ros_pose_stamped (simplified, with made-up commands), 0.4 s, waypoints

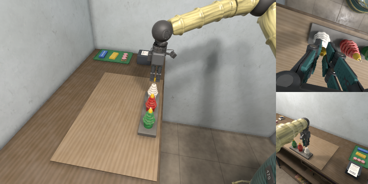R 695 -261 174, 0 0 -100, -28 96 0, 13. Camera 519 374 607, 30 -71 -64, -90 -43 5
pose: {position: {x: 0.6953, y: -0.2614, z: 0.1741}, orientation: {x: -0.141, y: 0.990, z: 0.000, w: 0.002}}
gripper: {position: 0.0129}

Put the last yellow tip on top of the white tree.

pose: {position: {x: 0.6953, y: -0.2614, z: 0.1481}, orientation: {x: -0.136, y: 0.991, z: 0.000, w: 0.004}}
gripper: {position: 0.0073}
